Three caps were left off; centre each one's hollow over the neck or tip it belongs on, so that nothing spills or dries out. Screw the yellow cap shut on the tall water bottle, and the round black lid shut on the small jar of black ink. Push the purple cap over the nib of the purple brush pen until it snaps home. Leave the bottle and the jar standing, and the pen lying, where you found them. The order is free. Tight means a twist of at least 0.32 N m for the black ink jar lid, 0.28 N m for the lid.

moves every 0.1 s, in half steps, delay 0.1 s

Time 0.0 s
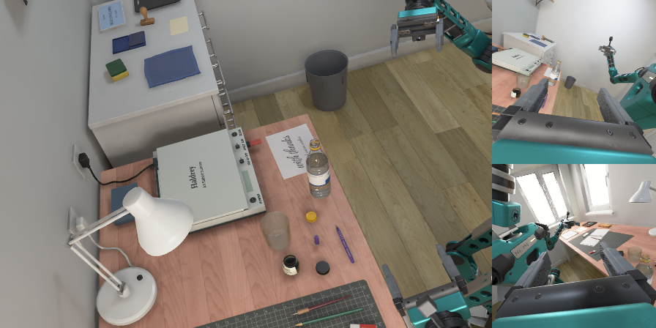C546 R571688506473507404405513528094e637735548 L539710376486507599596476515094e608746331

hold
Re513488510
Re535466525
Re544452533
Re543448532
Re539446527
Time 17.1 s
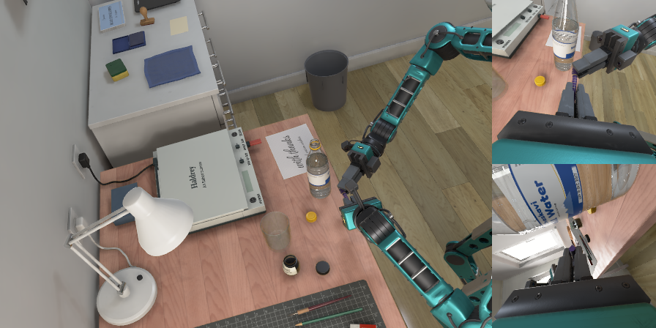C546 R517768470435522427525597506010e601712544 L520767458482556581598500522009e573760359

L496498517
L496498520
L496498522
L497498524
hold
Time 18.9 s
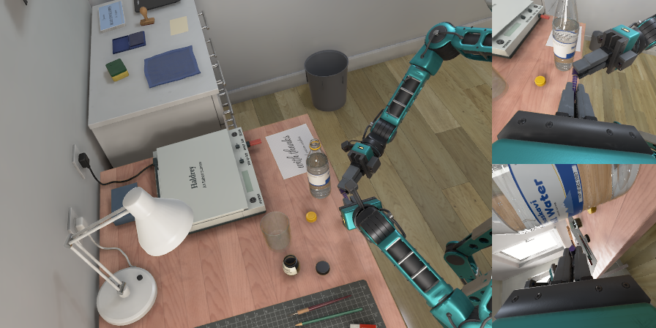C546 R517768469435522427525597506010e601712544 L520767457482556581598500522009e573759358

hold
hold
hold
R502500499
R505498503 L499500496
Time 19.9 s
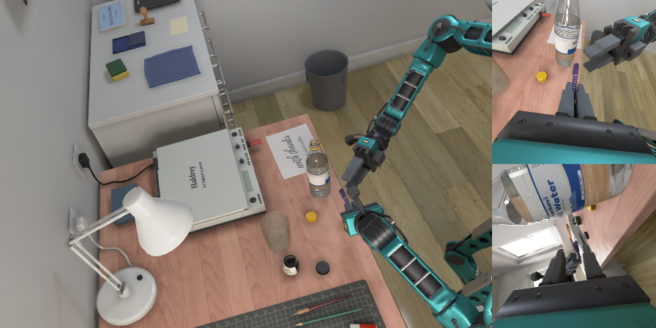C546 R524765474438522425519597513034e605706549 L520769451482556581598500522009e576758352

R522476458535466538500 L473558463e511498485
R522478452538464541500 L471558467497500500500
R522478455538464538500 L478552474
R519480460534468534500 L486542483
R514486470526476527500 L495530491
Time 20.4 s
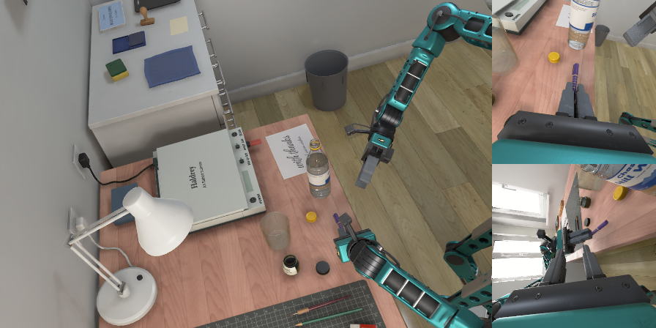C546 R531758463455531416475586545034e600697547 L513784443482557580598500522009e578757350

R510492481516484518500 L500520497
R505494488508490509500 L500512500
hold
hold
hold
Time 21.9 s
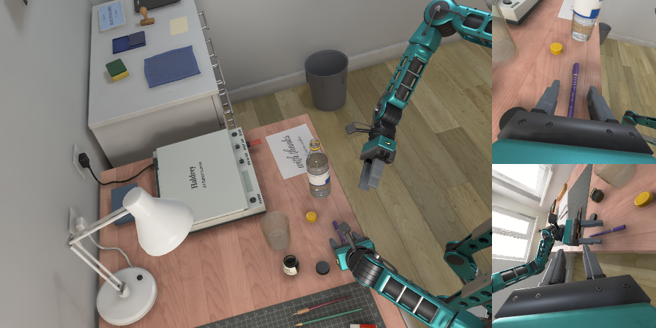C546 R532756459460535415459576551034e598694545 L513787442482557580598500522054e578757350

R493492485515486514500 L495474494500494500500
R486488475524478524500 L487462485500484500500
R481482469532472534500 L476464473500470500500
R480480467535468538500e460440450 L466478461500454500500e544514505
R480480464537464540500 L458490452500444500500e556524523
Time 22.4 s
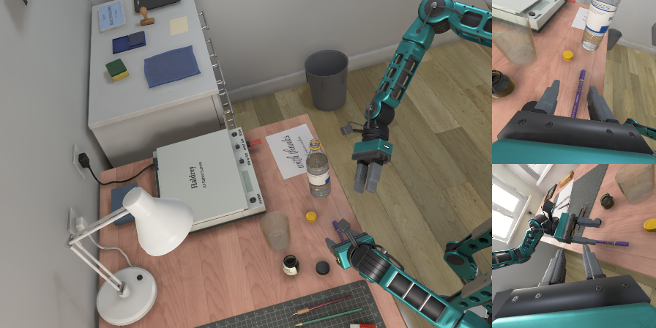C546 R528753452468546417431549554034e590683536 L508779436465557574590500543054e583758348

R477480464538464538500 L457496447500442500500e557528535
R477480467537466537500 L463496450500448500500e551528543
R480482470533470535500 L469496455500454500500
R483486477525476529500 L476496466500464500500
R490490485517484520500 L485498479500476500500
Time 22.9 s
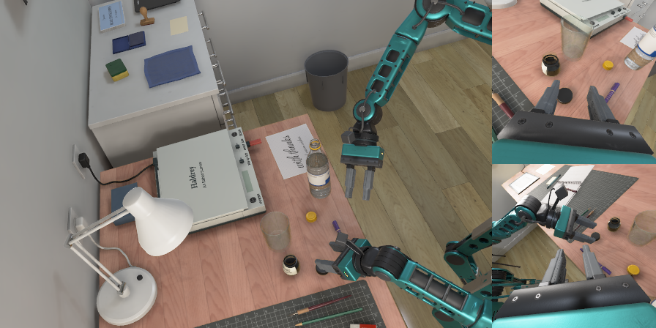C546 R523748443474562426407506537034e583669521 L498778424436557551562500579054e595764359

R495494491509492511500 L491500489500488500500
R497498497 L496500495
hold
hold
hold
hold
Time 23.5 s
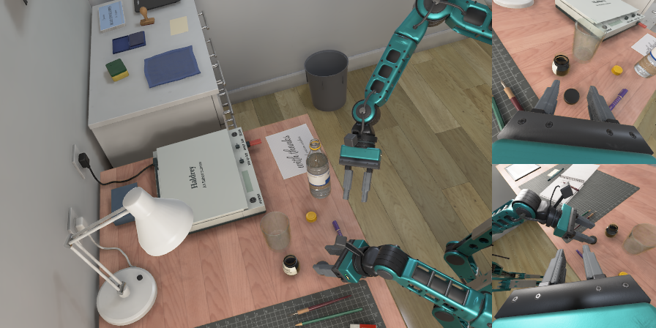C546 R522747442474564428406500534034e582668519 L497778422433557547557500582054e596765361

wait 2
L497508503
L492518507
L489530509
L491540508
L494534505
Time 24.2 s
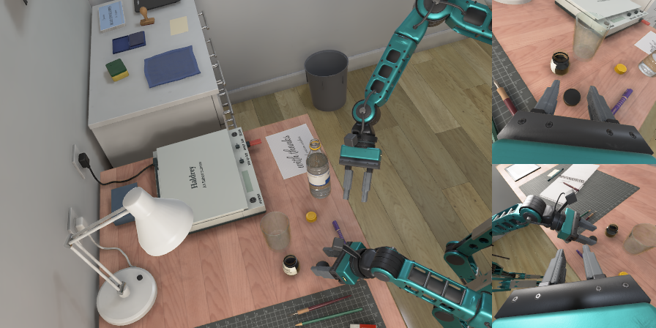C546 R522747442474564428406500534034e582668519 L495784424433558547557500582054e596766363

L498522501
L500512500
hold
hold
hold
L500498500498498501460
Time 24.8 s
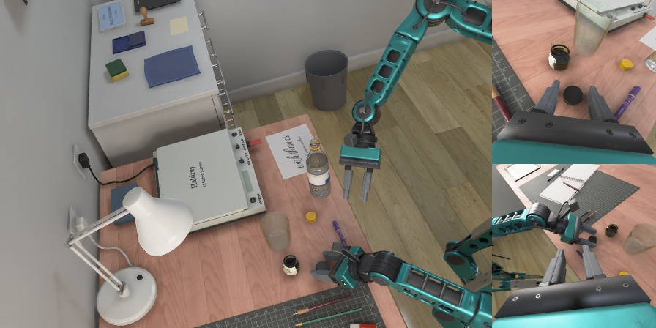C546 R522747442474564428406500534034e582668519 L495788424433557547557500582054e596766363

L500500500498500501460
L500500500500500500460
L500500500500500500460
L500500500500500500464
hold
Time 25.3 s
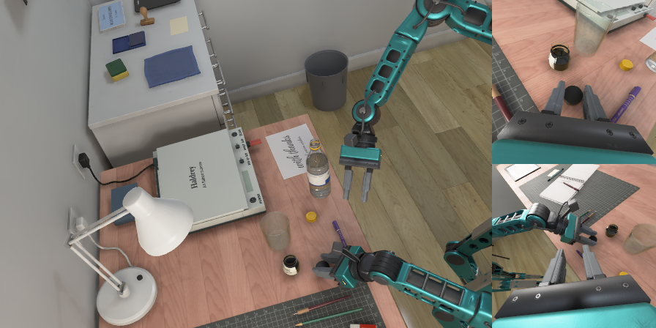C546 R522747442474564428406500534034e582668519 L495787424433557547557500582035e596766364

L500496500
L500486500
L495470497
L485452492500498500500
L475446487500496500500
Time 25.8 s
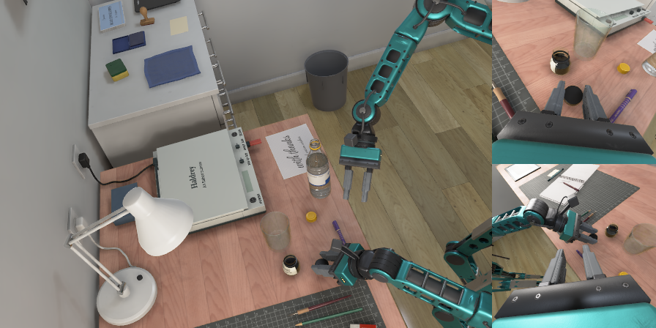C546 R522747442474564428406500534034e582668519 L494781423432557546557500582036e594766363

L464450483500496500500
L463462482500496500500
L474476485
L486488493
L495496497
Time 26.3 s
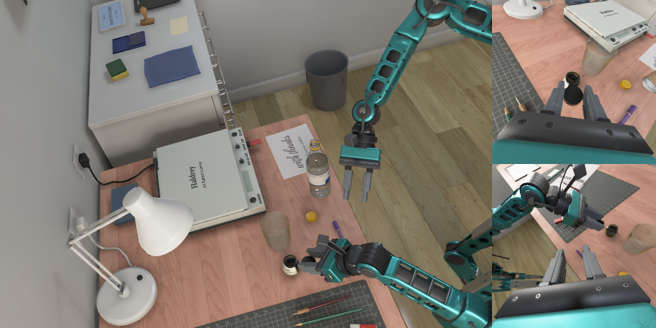C546 R522747442474564428406500534034e582668519 L486772419431558544554500584036e586764363

hold
hold
hold
hold
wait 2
L494500505503500503500
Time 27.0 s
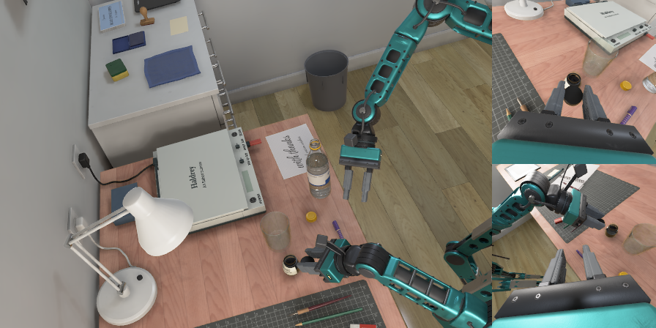C546 R522747442474564428406500534034e582668519 L486772419431557544554500584035e586764363

L488502508504500507500
L482502510508500512500
L479502513512500516500
L477502517513500518500
L477504517512500516500
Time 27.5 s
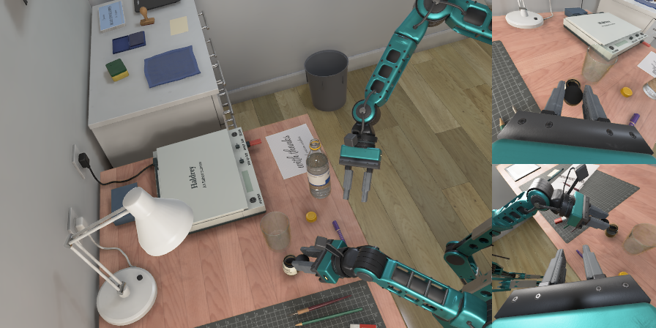C546 R522747442474564428406500534034e582668519 L482772422426547548554500584035e587765365

L478502514509500513500
L481502511506500510500
L485502510504500507500
L488502508
L491502505
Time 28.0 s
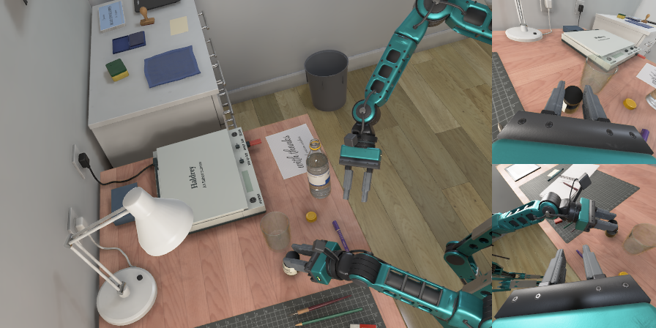C546 R522747442474564428406500534034e582668519 L476773425422536551554500584035e585765367

L494504505499500498500
L494504505494500490500
L494504505489500481500
L494504502485500476500
L496506501483500475500
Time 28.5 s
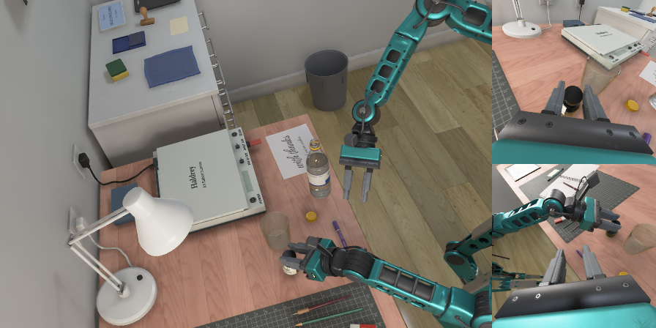C546 R522747442474564428406500534034e582668519 L474774427426546548554500584035e579765370

L497508500488498484500
L500508500495498491500
hold
hold
L500502500500502500527
